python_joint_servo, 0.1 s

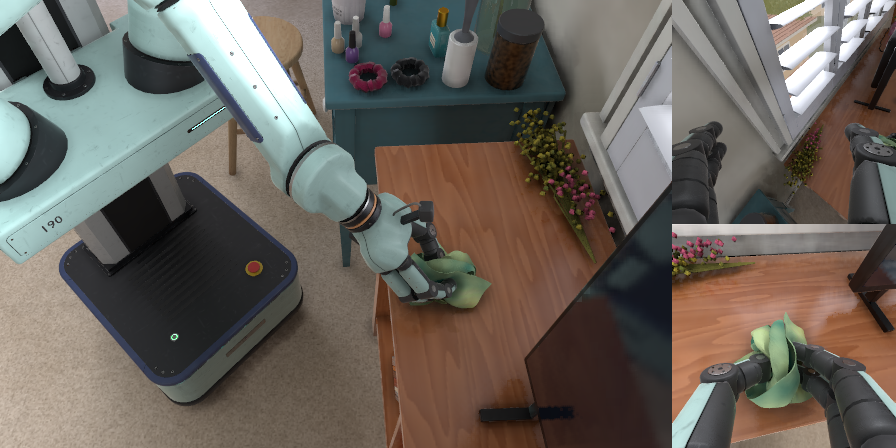R joints -55 67 -34 99 134 16 -42, 671 175 792, 55 35 -75, 54 -84 0, 5, tips 0 -14 177, 15 13 177, -15 13 177. L joints 4 -9 -22 116 19 17 20, 577 511 1156, 83 7 -56, -4 -98 -19, 152, tips 0 92 177, 15 -91 178, -15 -91 178. Torso joints 446. Camera 821 -189 1484, -40 39 -83, 73 68 -2
right.servo_j([-0.955, 1.168, -0.588, 1.731, 2.339, 0.282, -0.725])
right.gripper.move(0.005)
right.move_thumb(0.000, -0.014, 0.177)
right.move_index(0.015, 0.013, 0.177)
right.move_middle(-0.015, 0.013, 0.177)
left.servo_j([0.071, -0.157, -0.384, 2.021, 0.329, 0.289, 0.348])
left.gripper.move(0.152)
left.move_thumb(0.000, 0.092, 0.177)
left.move_index(0.015, -0.091, 0.178)
left.move_middle(-0.015, -0.091, 0.178)
torso.move(0.446)

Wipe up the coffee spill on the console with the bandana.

right.servo_j([-1.065, 1.194, -0.628, 1.778, 2.405, 0.301, -0.702])
right.gripper.move(0.000)
right.move_thumb(0.000, -0.005, 0.173)
right.move_index(0.015, 0.004, 0.174)
right.move_middle(-0.015, 0.004, 0.173)
left.servo_j([0.072, -0.158, -0.382, 2.022, 0.327, 0.288, 0.350])
